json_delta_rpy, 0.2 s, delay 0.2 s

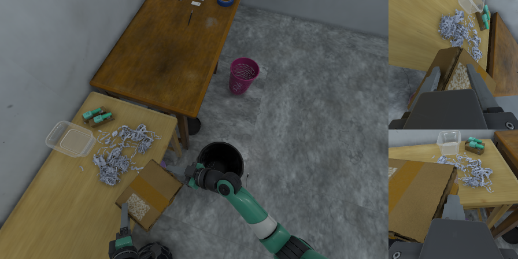R 381 22 911, 58 64 -50, 67 -73 -15, 0. L 298 211 932, 75 3 -66, 64 -30 71, 49. Base. Head -24 69. Camera 251 -23 1587, 33 -15 -93, -41 -91 0

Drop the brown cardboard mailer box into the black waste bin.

{"left": {"grip": 0.60}, "base": {"forward": -1.9, "left": -3.7, "turn_left": -0.5}}
